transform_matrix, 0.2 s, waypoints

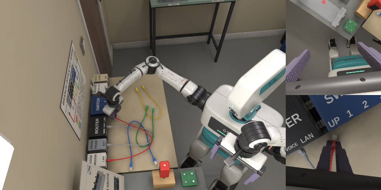R 395 -577 933, 3 -15 -99, -98 -18 0, 12. L 361 90 1260, 0 0 -100, 0 -100 0, 128. Base. Camera 764 76 2075, -42 -44 -79, -69 73 -4
right matrix: 0.176 -0.984 0.026 0.395 -0.973 -0.178 -0.147 -0.577 0.149 0.000 -0.989 0.933; gripper: 0.012
left matrix: 1.000 0.000 0.000 0.361 0.000 -1.000 0.000 0.090 0.000 0.000 -1.000 1.260; gripper: 0.128
base: 0.000 0.000 0.000

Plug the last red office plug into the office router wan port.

right matrix: 0.346 -0.935 0.076 0.407 -0.914 -0.355 -0.198 -0.552 0.212 -0.001 -0.977 0.959; gripper: 0.000
left matrix: 1.000 -0.001 0.000 0.361 -0.001 -1.000 -0.001 0.090 0.000 0.001 -1.000 1.260
